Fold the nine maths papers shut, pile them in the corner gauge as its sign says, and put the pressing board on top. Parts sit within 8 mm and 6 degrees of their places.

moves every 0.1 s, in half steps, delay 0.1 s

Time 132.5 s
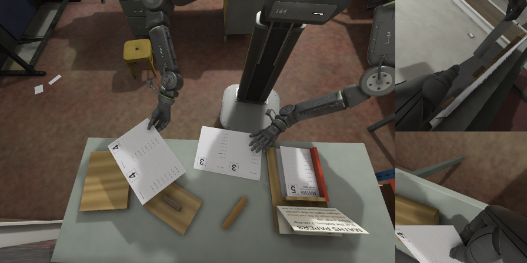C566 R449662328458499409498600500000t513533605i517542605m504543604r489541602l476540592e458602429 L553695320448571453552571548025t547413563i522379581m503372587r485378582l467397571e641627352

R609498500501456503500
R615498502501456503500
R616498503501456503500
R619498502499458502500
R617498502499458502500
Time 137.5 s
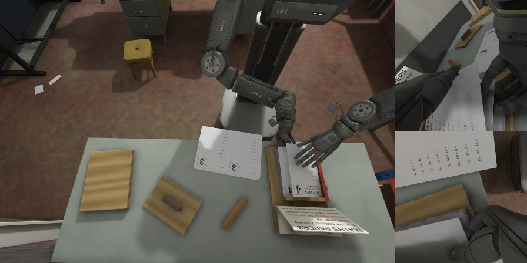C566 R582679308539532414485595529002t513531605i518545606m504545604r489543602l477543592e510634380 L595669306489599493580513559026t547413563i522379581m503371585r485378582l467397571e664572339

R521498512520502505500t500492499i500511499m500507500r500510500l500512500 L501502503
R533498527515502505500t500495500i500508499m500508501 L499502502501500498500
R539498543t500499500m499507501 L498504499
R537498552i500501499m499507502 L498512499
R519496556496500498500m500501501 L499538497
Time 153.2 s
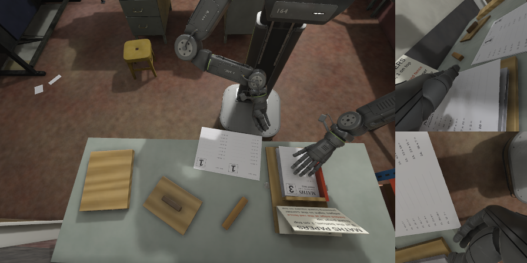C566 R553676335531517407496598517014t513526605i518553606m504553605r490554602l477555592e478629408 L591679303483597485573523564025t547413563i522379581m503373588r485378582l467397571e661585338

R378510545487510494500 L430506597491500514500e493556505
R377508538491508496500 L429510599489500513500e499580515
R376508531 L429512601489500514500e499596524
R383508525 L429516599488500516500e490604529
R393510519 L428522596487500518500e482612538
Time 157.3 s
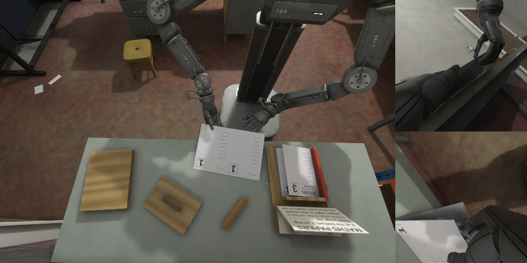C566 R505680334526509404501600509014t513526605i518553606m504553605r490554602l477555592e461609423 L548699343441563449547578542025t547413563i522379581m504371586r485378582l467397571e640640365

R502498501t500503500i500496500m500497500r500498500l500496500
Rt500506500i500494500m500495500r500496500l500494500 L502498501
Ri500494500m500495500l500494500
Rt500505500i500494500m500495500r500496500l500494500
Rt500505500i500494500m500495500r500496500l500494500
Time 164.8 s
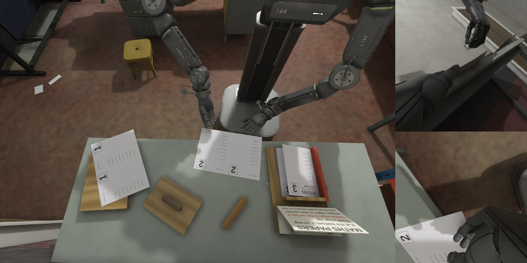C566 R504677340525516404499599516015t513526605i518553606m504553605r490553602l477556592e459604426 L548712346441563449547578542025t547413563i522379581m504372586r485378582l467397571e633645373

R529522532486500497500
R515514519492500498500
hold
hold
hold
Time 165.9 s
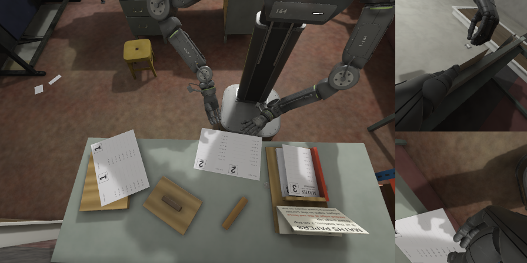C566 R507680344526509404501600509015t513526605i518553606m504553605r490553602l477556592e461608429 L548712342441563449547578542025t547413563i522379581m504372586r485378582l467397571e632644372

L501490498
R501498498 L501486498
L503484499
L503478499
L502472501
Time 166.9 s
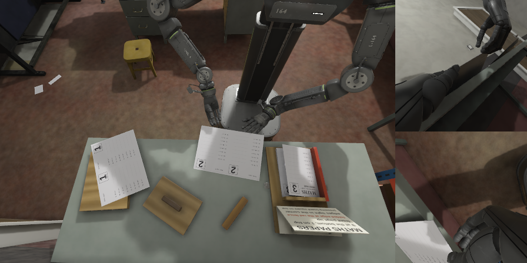C566 R507680341526509404501600509015t513526605i518553606m504553605r490553602l477556592e461609428 L548701341442563449548577542025t547413563i522379581m504372586r485378582l467397571e639640366

R491498454
R494496457
R497498470
R498498486
R500498496
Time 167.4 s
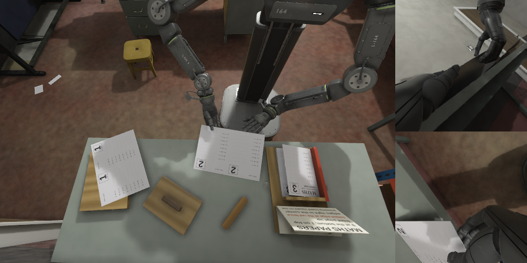C566 R505680333526509404501600509015t513526605i518553606m504553605r490553602l477556592e462610423 L548700340442563449547577542025t547413563i522379581m504372586r485378582l467397571e640640365

hold
Rt500504500i500496500m500498501r500497500l499497500
Rt500506500i500494500m500496501r500495500l499494500
Rt500506500i500494500m500495500r500495500 L502498501
Rt500506500i500494500m500494500r500495500l500494500
Rt500506500i500494500m500494500r500495500l500494500
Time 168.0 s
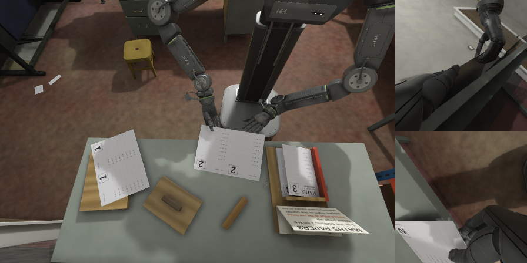C566 R505680333526509404501600510004t513531605i518548606m504549605r490548602l476550592e462610423 L547700340441563449547578542025t547413563i522379581m504372586r485378582l467397571e640640365

Ri500495500m500495500r500495500l501494500
R502498501t500504498i499497498m500499499r500494500l501494499
R502496501t501509496i499495497
R502492501t501513494i499494497m500499498 L502500501
R502484501495500502500i500493498r500498499 L501502503
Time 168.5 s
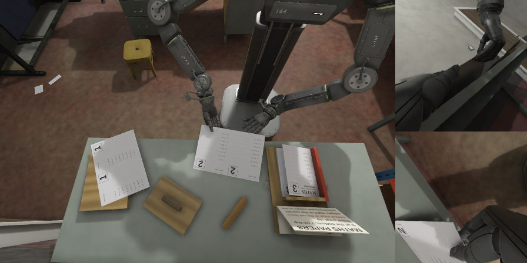C566 R505680333526509404501600510000t513535604i517545605m504545605r489542603l477542591e461610423 L548700340441563449547578542025t547413563i522379581m504372586r485378582l467397571e640640365

R502474501490500502500t501511496m500498499r500497498 L502506501
R502456505487500505500i499492497 L505506494e494498495
R504442511486500506500 L511504486e498494490
R505442512488500507500r501499500 L519498474502498496500
R505452509489500508500 L526494464505498494500
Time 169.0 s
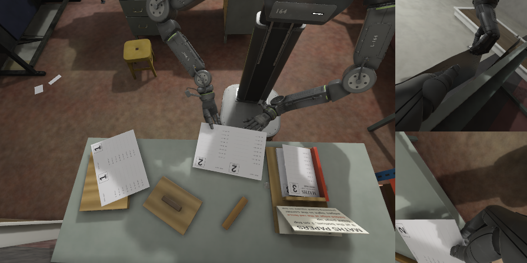C566 R505672334525503403498600502000t513535604i517545606m504544604r489541602l477541591e460606426 L548701339441563449547577542025t547413563i522379581m504372586r485378582l467397571e639639364

R504466506 L534488454509498491500
R503478504 L537486451511498487500
L527486462510498489500
R502494501
hold
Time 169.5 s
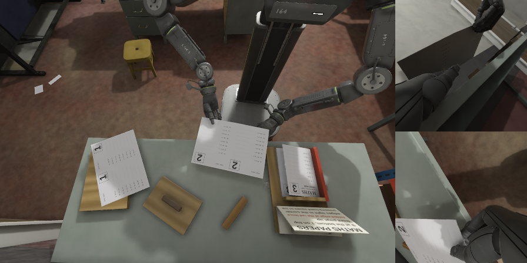C566 R506666335525500403495600499000t513535604i517545606m504544604r490541603l477541591e459604427 L555699330447571453552571547025t547413563i522379581m504372586r485378582l467397571e646634359

hold
hold
R517494497499498502500 L521472497502498496500
R536490491501496503500 L543446494506498492500e559460475
R559484484501494503500 L568422489510496489500e586438469
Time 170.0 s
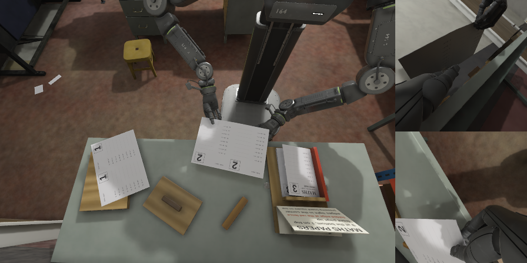C566 R507665335526500403495600499000t513535604i517545606m504544604r490541603l477541591e459605426 L557697329449572453553569549025t547413563i522379581m504372586r485378582l467397571e651632358

R571482481501494503500 L579416488512498490500e596426471
R570482481t500511496i500493497m500499500r500498499 L578424487509498491500
R562484483500496500500 L568438489508500493500
R554488486502494501500 L559448489505500494500
R552488485 L558450490505500494500
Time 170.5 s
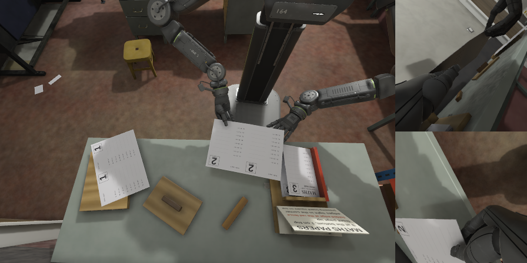C566 R521662330529501404494600499000t513535604i517545605m504544605r489541602l477541591e462611419 L572681327455579458557561554025t547413563i522379581m504372586r485378582l467397571e669618354

R565488481501494503500 L571438486508500493500
R582486478501492503500 L587422482509500491500
R594488472501492503500 L587408476512500490500
R598492472502492501500 L577402471512500488500
R598496472502492501500 L559406466512500488500
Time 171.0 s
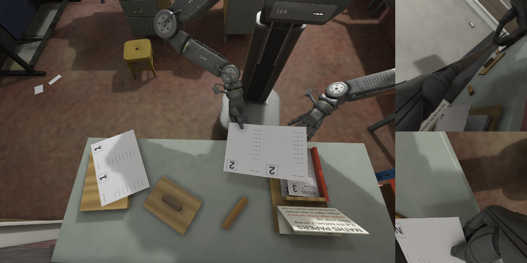C566 R537660325534502406492600499000t513535604i517545606m504544605r489541602l477541591e470620408 L589666323461584463561554558025t547413563i522379581m504372586r485378582l467397571e686600357

R598498472501490503500 L544414468511502487500
R599498475501490503500 L528426469511502487500e517416497
R599500475501490503500 L519440471510504489500e496406480
R599500475501490503500 L510460469511504487500
R597502474501490503500 L506478465511506487500e458402457
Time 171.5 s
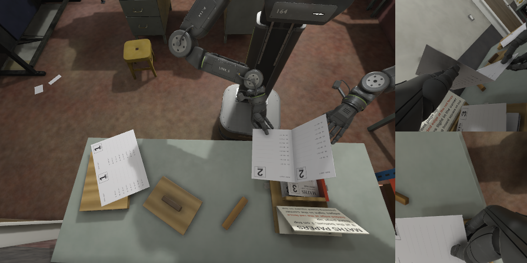C566 R559660319541504409491600500000t513536604i517546606m504544605r490540602l477541591e484628394 L597650316468590471567543561025t547413563i522379581m504372586r485378582l467397571e689580356

R596504471501492503500 L506500461511506486500e453426459
R591508469502494501500t499509496m500499499r500498499 L505520458511506486500e450454462
R573524473504496502500 L501546462511506487500e451490463
R550542480505498503500e553510473 L495566469511508487500e450514460
R527550486505498503500e536508486 L486576478511508487500
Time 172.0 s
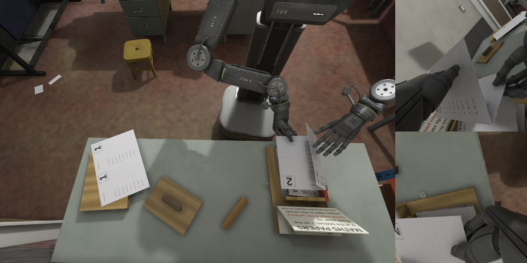C566 R578663312545506411489599501000t513535604i517546606m504544604r489540602l477541591e499633384 L598653307476595481573531561025t547413563i522379581m504372586r485378582l467397571e679572347

R513548491505498503500 L479570488510508485500
R506548492507500504500 L479554498510506485500
R504546491509500504500 L482536505511506483500
R503538490511500505500 L488522505511504487500
R504528493514500507500t500507498i500494498 L493516505507504490500
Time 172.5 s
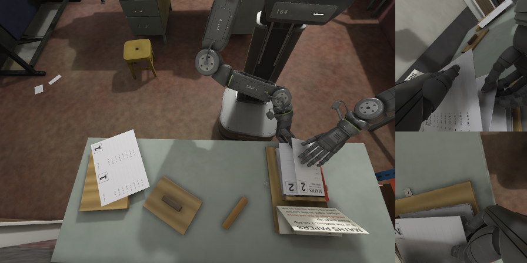C566 R581674309545512412486599506000t513535604i517546606m504544604r489540602l477541591e504633383 L595666305486598490579517559025t547413563i522379581m504372586r485378582l467397571e667572340

R503516495516500508500t500502500i500498500r500499500
R504506495520500510500t500499500i500501500m500501500r500501500l500501500
R506502496523502507500t500499500i500501500m500502500r500502500l500502500 L501500503
R507500495528502502500t500498499i500502499m500503500r500502500l500503500
R507500499529504501500t500498499i500502499m500503500r500503500l500503500 L502500501
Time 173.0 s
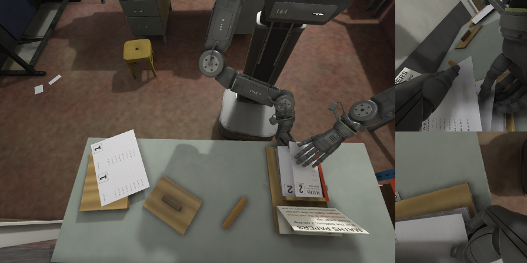C566 R582678308544526414481596520000t513534604i517547606m504545604r489542602l477543591e508631378 L595668306489599492580514558025t547413563i522379581m504372586r485378582l467397571e664571339

R510498503530504499500t500494500i500506500m500507501r500507500l500507500 L501500503
R522498515522504500500t500493501m500508501r500511500l499510500 L499500502
R533498527516502503500m500509501r500508500 L499502502
R539500543i500501500m500508502r500505500l500506500 L498504499501500498500
R536500553 L498512499
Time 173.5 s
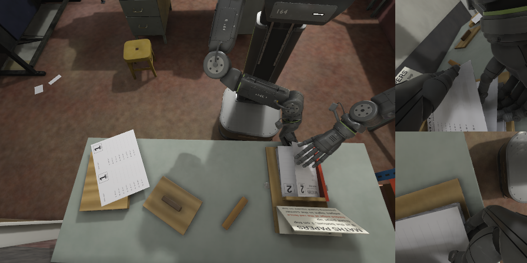C566 R587678311541542419481591537014t513527604i517553606m504553605r489552602l477553591e513629374 L595669306489599493580513558025t547413563i522379581m504372586r485378582l467397571e664572339

R519496556495500497500m500499501 L498538499501498498500
R501492554490500493500m500497500 L499566497502498496500
R483490543490500493500m500497499 L500584496504498491500
R477490533489500495500m500498499 L501584494508500488500
R471492524491500496500 L507566495
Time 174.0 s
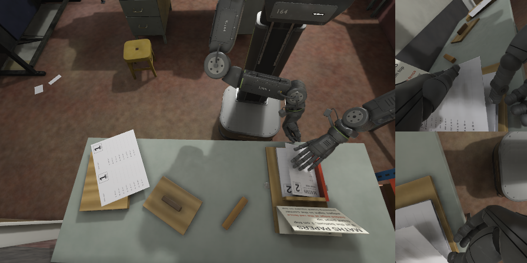C566 R589677321542537417483593533015t513526605i517553606m504554605r489553602l477555591e508632379 L595681305492600495580509559025t547413563i522379581m504372586r485378582l467397571e659581337

R467492517493500496500 L513542495503500495500e487532498
R461490512495500497500 L513520491e497518501
R456490508495500497500 L511506483e494506499
R450492502 L506502474
R448494497496500498500 L503500470
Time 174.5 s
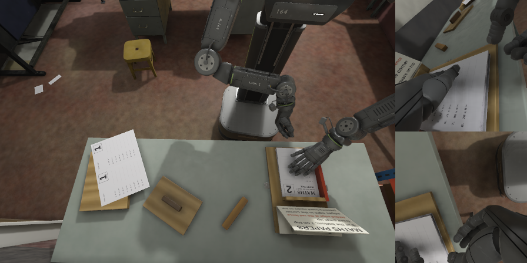C566 R581675324543532416485595528014t513526605i517553606m504553605r489553602l477555591e499631383 L597688302495600497581506559026t547413563i522379581m504371585r485378582l467397571e657585336

R462496495 L502500479
L501500489
Lm498501502
R499498502 L500500500
hold
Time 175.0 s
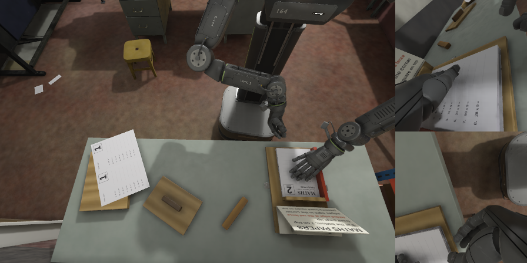C566 R575675323543531415486595527014t513526605i517553606m504553605r489553602l477555591e495630385 L598688298495600497581506559026t547413563i522379581m504370584r485378582l467397571e657586337

R495500502500502500500 L499498502500500500500m498501501
R468500502502508501500 L496490503495498506500m498501502
R437500505503516499500e463496526 L494478504489494514500
R407500508504522500500e446490538 L482456514484488519500m500501500
R388500510504528500500 L471442524482484523500m501498498
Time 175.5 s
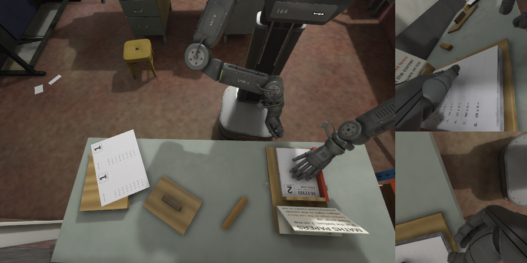C566 R568675324538532413488595529014t513526605i517553606m504553605r489553602l477555591e490629388 L597686298491599493579512560025t547413563i522379581m502372587r485378582l467397571e661587338

R378500509504530500500 L456458527483486521500m501498497
R376502508505530498500 L446490529483492521500
R377502507505530498500 L439518530483498521500
R377502507504532500500 L431528533482500523500
R377502507504532500500 L430530535480500523500e481594520
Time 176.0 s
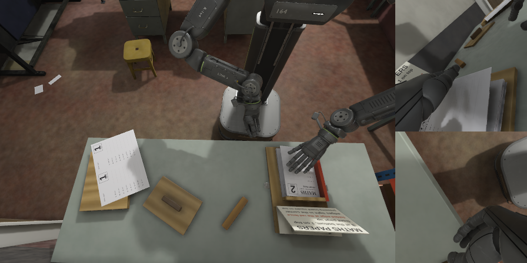C566 R541675325519535408496593535014t513526605i517553606m504553605r489553602l477555591e476623399 L586682304476595479571532563025t547413563i522379581m503373588r485378582l467397571e662594340

R376502508506532501500 L427530536480498523500m500498497e473596523
R376502508506530501500 L429530536480498523500e466590524
R376502508504530500500 L427532536480498523500
R377502507504532500500 L427532536480500523500
R377502507505532498500 L428532534480500523500
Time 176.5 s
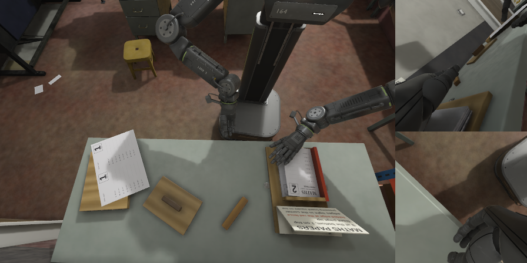C566 R513676327498539408504592539014t513526605i517553606m504553605r489553602l477555591e466614408 L569689310461585465563552557024t547413563i522379581m503373589r485378582l467397571e654613345

R377500507507532499500 L432530534481500522500
R378500507506532501500 L438528532481498520500
R379500510506534501500 L449524526485498517500e441548525
R378500512506536501500 L462516519488500512500
R379500515507538499500 L477508511492500507500
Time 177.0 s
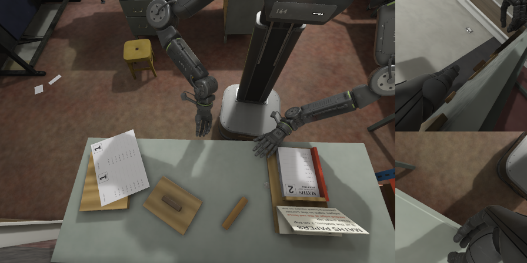C566 R485677328475544413515590541014t513526605i517553606m504553605r489553602l477555591e461606415 L555694316449573454554568549024t547413563i522379581m503373589r485378582l467397571e642626351

R379500515507538499500 L490504506
R380500513506538501500
R379500510506538501500
R378502507506534501500
R378502505504530500500
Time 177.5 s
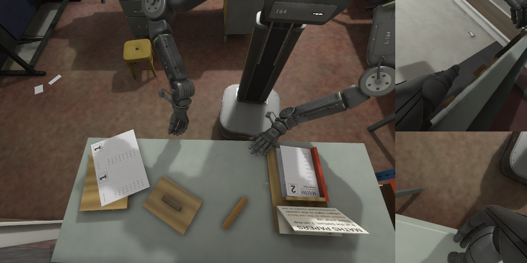C566 R457678331453548426527588540014t513526605i517553606m504553605r489553602l477555591e459603417 L553695317448571452552571548024t547413563i522379581m503373589r485378582l467397571e640627351

R383504498503524499500
R390506493503518499500
R408512488
R427516486
R452518485
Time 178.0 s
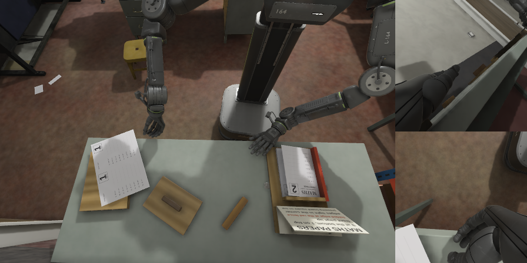C566 R433680330443550435534586538014t513526605i517553606m504553605r489553602l477555591e461604412 L553695317448571453553570548025t547413563i522379581m503373589r485378582l467397571e640627351

R469516490
R486510493
hold
hold
hold
